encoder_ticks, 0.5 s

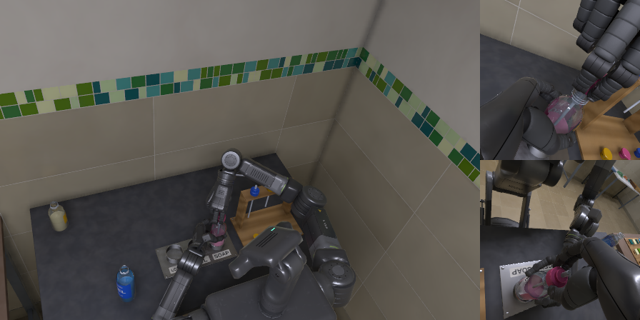R joints 78 23 -68 73 110 -102 -85, 448 -79 182, 1 -2 -100, -76 65 -2, 26, tips 16 26 124, 24 67 125, 7 67 125, -10 43 56, -22 41 51. L joints 15 13 -41 109 12 -41 82, 450 -82 91, 15 -89 -44, -99 -17 0, 47, tips 17 -14 124, 24 -75 125, 7 -78 125, -10 -43 56, -22 -42 51. Torso joints 352. Base. Camera -320 355 1382, 60 -36 -71, -39 -91 13
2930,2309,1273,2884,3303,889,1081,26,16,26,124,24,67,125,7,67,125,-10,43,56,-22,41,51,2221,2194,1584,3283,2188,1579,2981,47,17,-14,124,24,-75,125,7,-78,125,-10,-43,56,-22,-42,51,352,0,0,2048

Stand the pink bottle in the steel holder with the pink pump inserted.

2888,2374,1281,2968,3266,1024,1261,11,19,59,111,21,50,119,6,51,119,-10,43,56,-21,41,51,2221,2193,1584,3283,2187,1577,2981,32,18,-49,115,22,-57,121,6,-62,121,-10,-43,55,-22,-42,51,351,0,0,2048
